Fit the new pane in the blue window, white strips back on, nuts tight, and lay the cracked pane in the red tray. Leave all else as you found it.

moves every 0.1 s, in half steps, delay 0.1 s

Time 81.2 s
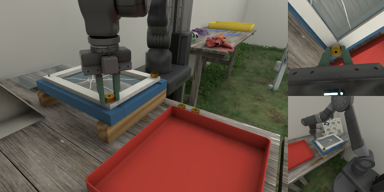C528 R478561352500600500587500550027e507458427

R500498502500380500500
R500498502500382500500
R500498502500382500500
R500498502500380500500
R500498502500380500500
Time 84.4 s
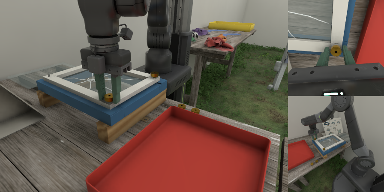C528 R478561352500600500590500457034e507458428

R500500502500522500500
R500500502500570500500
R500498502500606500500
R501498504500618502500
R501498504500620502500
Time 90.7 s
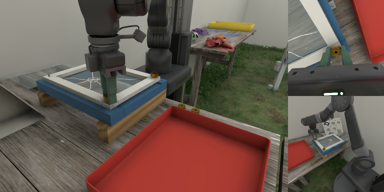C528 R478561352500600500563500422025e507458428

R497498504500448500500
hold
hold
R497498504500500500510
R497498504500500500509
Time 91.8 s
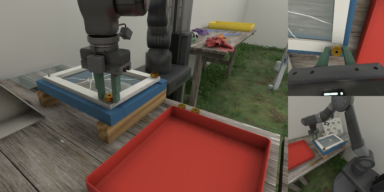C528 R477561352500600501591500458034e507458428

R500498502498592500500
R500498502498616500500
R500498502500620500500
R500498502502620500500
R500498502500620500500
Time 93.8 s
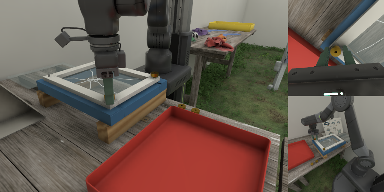C528 R477561352500600501487499599034e507458428

R499498504500614500500
R500498502500574500500
R500500502500530500500
hold
hold
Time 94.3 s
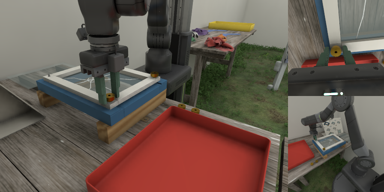C528 R477561352500600500561500579034e507458428

R500498502500498500466
hold
hold
hold
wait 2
R500498502500494500500
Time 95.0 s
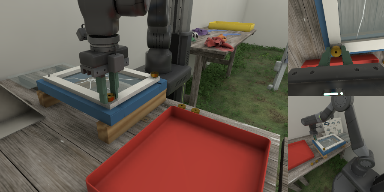C528 R477561352500600501560499580026e507458428

R500498502500456500500
R500498502498410500500
R502498502498386500500
R501498504500380500500
R501498504500380500500
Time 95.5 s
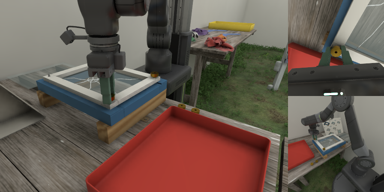C528 R477561352500600500498500600026e507458428

R501498504500380500500
R501498504500380500500
R501498504500380500500
R501498506500378500500
R499498506500378500500
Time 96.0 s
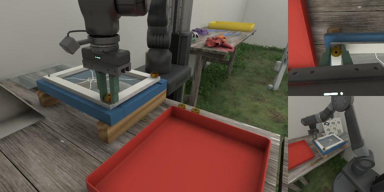C528 R478561352500600500409500542026e507458428

R499498506500380500500
R499498504500380500500
R499498504500380500500
R499498504500380500500
R499498504500380500500
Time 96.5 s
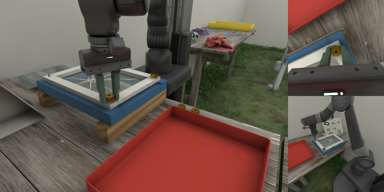C528 R478561352500600500423500437025e507457428

R499498504500380500500
R499498504500380500500
R499498504500380500500
R499498504500380500500
R499498504500378500500
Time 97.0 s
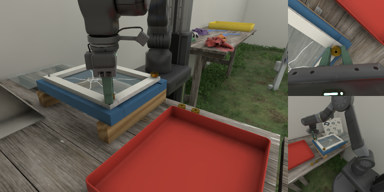C528 R478561352500600500523500403025e507457428

R499498504500378500500
R499498504500386500500
R499498504500426500500
R499498504500470500500
hold
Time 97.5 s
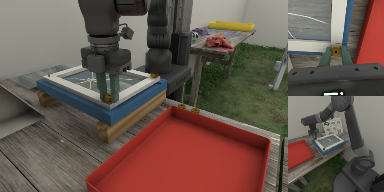C528 R478561352500600500590500457025e507458428

hold
R499498504500500500510
R499498504500500500509
hold
hold
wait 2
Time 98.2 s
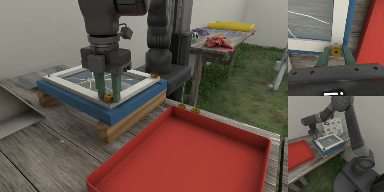C528 R478561352500600500591500458035e507458428

R500498502500506500500
R500498502500546500500
R500498502500592500500
R500498502500616500500
R499498504500620500500
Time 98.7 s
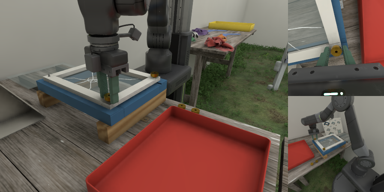C528 R477560352500600500563500423034e507458428

R499498504500620502500
R500498502500620502500
R502498502500620500500
R500498502500620500500
R500498502500620500500
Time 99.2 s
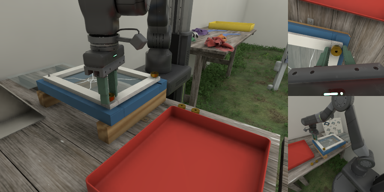C528 R477560352500600500458500409034e507457428

R500500502500620500500
R500500502500620500500
R500498502500620500500
R502498502500620500500
R502498502500620500500
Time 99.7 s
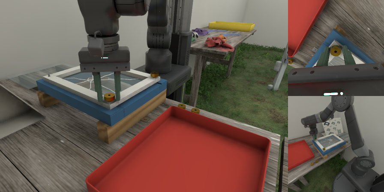C528 R477561352500600501400500498034e507458428

R500498502500620500500
R500498502500620500500
R499498504500620500500
R499498504500620500500
R500498502500622502500
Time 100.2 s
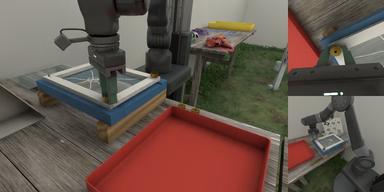C528 R477560352500600501454500589034e507458428

R500498502500622502500
R502500502498620500500
R500498502498614500500
R500498502500576500500
hold
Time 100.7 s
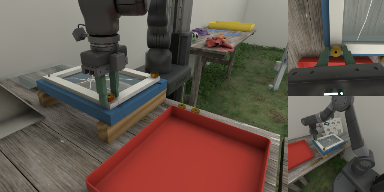C528 R477560352500600500556500583034e507457428

hold
hold
R500498502500500500466
hold
hold
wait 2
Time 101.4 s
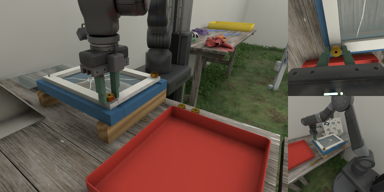C528 R477561352500600501561499580027e507458428

hold
R500498502498478500500
R500498502498430500500
R499498504500394500500
R499498504500382500500
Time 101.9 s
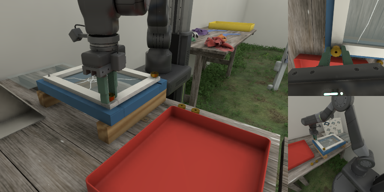C528 R477561352500600500531500595027e507457428

R501498504500380500500
R501498504500380500500
R501498504500380500500
R501498504500380500500
R499498504500380500500
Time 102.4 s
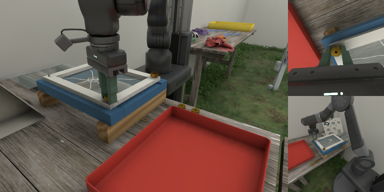C528 R477560352500600500428500570026e507457428

R499498506500380500500
R499498506500378500500
R499498506500378500500
R499498506500380500500
R499498506500380500500
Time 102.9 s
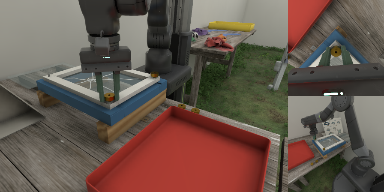C528 R478560352500600500406500465026e508457428

R499498506500380500500
R497498506502380500500
R497498506502380500500
R497498506500380500500
R497498504500380500500
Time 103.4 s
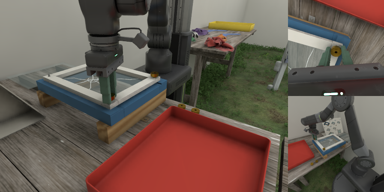C528 R478560352500600500490500401026e508457428

R497498504500380500500
R497498504500380500500
R497498504500380500500
R497498504500402500500
R497498504500448500500
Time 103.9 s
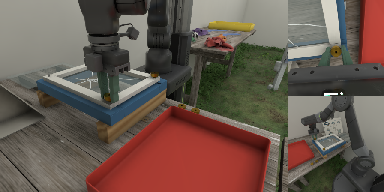C528 R478560352500600500584500446026e507457428

hold
hold
R497498504500500500510
R497498504500500500508
hold
hold
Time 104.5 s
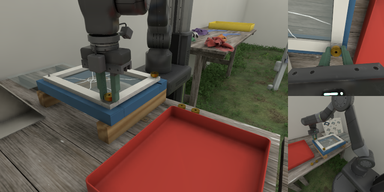C528 R478560352500600500591500458026e507457428

hold
R500498502
R500498502500506500500
R502498502500546502500
R502498502500592502500
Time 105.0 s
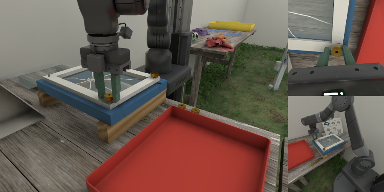C528 R477560352500600501590500456034e507457428

R500498502500614500500
R500498502498620500500
R500500502500620500500
R500498502500620500500
R500498502500620500500
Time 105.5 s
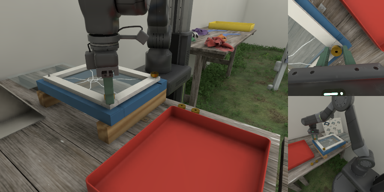C528 R478560352500600500513500401034e507457428

R500498502500620500500
R500498502500620500500
R500498502500620500500
R501498504500620500500
R501498504500620500500
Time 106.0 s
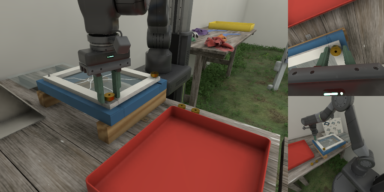C528 R477560352500600500416500445034e507457428

R500498502500620500500
R500498502500620500500
R500500502500620500500
R500498502500620500500
R500498502500620500500
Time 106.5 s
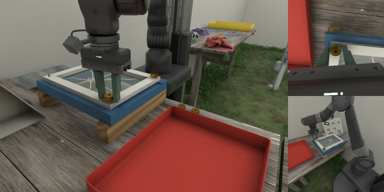C528 R477560352500600500414500551034e507457428

R500498502500620500500
R500500502500620500500
R500498502500620500500
R501498504500620500500
R501498504500620502500
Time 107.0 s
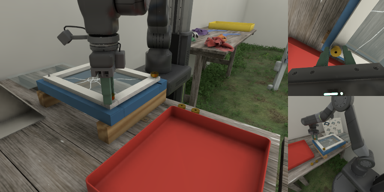C528 R477560352500600501508499600034e507458428

R500498502500620502500
R500498502498614500500
R500498502498574500500
R500498502500530500500
hold
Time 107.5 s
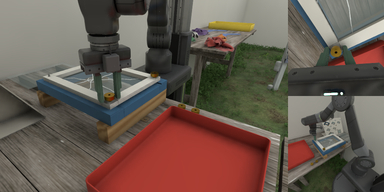C528 R477560352500600500587500549034e507457428

hold
R500498502500498500466
hold
hold
hold
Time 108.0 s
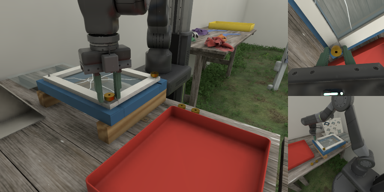C528 R477560352500600501588500547034e507458428

hold
hold
R499500504498494500500
R499498504498456500500
R499498504500410500500
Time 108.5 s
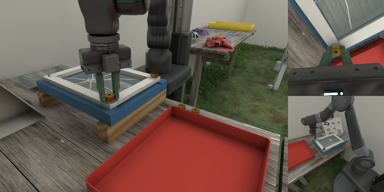C528 R478560352500600500586500551025e507457428

R499498504500384500500
R499498504500380500500
R499498504500380500500
R499498504500380500500
R499496504500380500500
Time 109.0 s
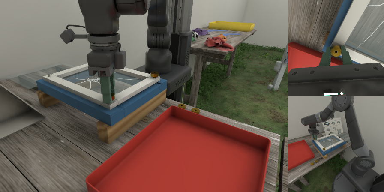C528 R477560352500600500497500600025e507457428

R499496504500380500500
R499496504500380500500
R499496504500380500500
R499496504500380500500
R499496504500378500500
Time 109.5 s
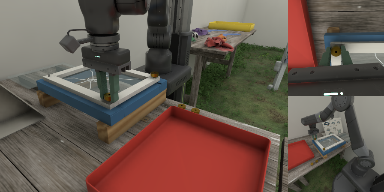C528 R478560352500600500409500542025e507457428

R499494506500378500500
R499494506500380500500
R499494506500380500500
R499494506500380500500
R499494506500380500500
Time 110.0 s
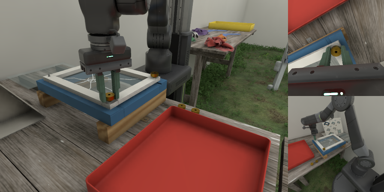C528 R478560352500600500423500436025e508457428

R499494504500380500500
R497492504500380500500
R497492504500380500500
R497492504500380500500
R497492504500380500500
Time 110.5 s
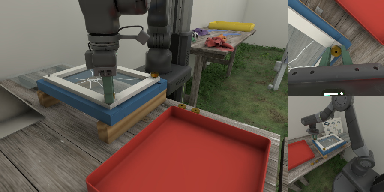C528 R478560352500600500523500403025e508457428

R497492504500380500500
R497492504500384500500
R499496504500424500500
hold
R499496504500496500500
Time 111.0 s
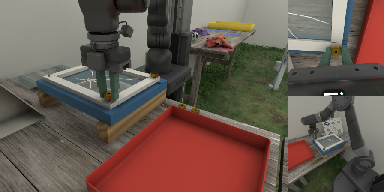C528 R478559352500600500590500457025e507457428

hold
R500494502
R509476504500512502500
R521458508500528502500
R546464515500558500500
R570484519500586500500
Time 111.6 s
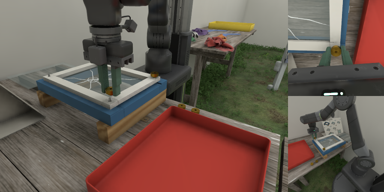C528 R480555353499600500586501449025e509455431

R584496520500602500500
R585498522500606500500
R583498522500608500500
R583498522498608500500
R583498522498608498500
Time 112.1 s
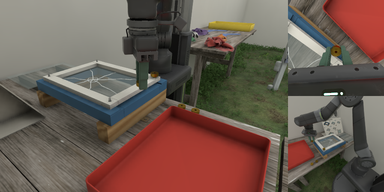C528 R501553358499600500512501401025e518450437

R583498524500606498500
R583498524500606498500
R583498522500608500500
R583498522500608500500
R583498522500608500500
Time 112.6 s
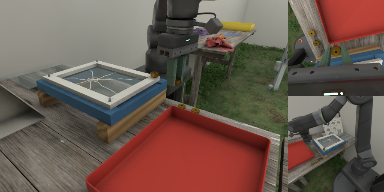C528 R523553363499600500423500436025e527448443

R583502524498608498500
R583508522498606498500
R579530521500604498500
R576558520500598498500
R550592515500568500500
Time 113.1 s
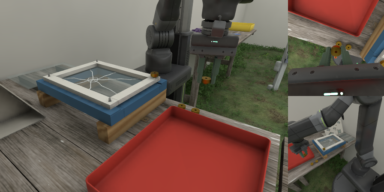C528 R546556369499600500404499528025e535447446

R523612508500534500500
R506608503498512498500
R500586502
R498558502
R498536502500500500500
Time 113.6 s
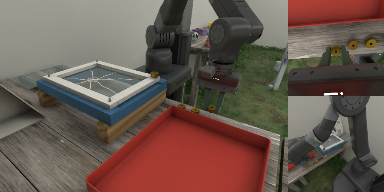C528 R553582370500600500419500558025e544456434

R500516502
hold
R500502502
hold
R500498502
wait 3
